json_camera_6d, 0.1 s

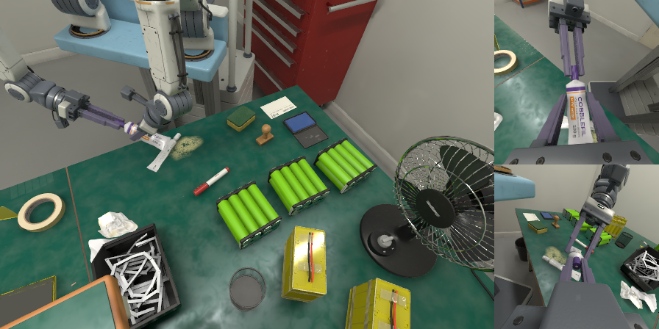R -373 -120 734, 90 37 22, -10 69 -72, 15. L -320 -100 744, -65 15 75, 26 -87 41, 39. Camera 1456, 4 -56 -83
{"right": {"position": [-0.373, -0.120, 0.734], "rotation": [0.416, -0.624, -0.662, -0.104, 0.691, -0.716], "gripper": 0.015}, "left": {"position": [-0.320, -0.100, 0.744], "rotation": [-0.715, -0.461, -0.525, 0.263, -0.874, 0.409], "gripper": 0.039}}

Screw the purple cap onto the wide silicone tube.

{"right": {"position": [-0.373, -0.120, 0.734], "rotation": [0.419, -0.620, -0.664, -0.109, 0.691, -0.715], "gripper": 0.010}, "left": {"position": [-0.320, -0.100, 0.744], "rotation": [-0.714, -0.464, -0.525, 0.263, -0.872, 0.413], "gripper": 0.034}}
